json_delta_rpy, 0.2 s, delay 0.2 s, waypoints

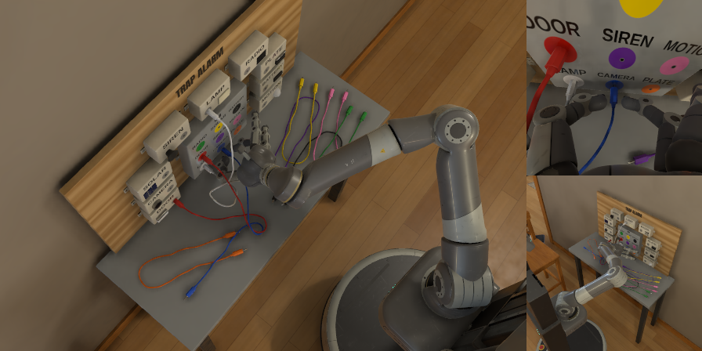R 737 162 94, 83 2 -55, 10 -99 11, 22, tips 0 -23 159, 30 125 156, 0 22 161, -30 125 157. Base. Camera 237 573 1490, 25 -29 -92, -70 -71 3

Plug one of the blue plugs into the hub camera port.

{"arm": {"position": {"x": -13.4, "y": -2.5, "z": -9.9}, "rotation": {"roll": 1.2, "pitch": -9.9, "yaw": 1.7}, "thumb": {"thumb_x": 0.0, "thumb_y": 0.0, "thumb_z": -0.3}, "index": {"index_x": 0.0, "index_y": -0.4, "index_z": 0.4}, "middle": {"middle_x": 0.0, "middle_y": 1.0, "middle_z": 0.0}, "ring": {"ring_x": 0.0, "ring_y": 0.3, "ring_z": -0.1}}, "base": {"forward": 0.3, "left": 0.0, "turn_left": 0.0}}
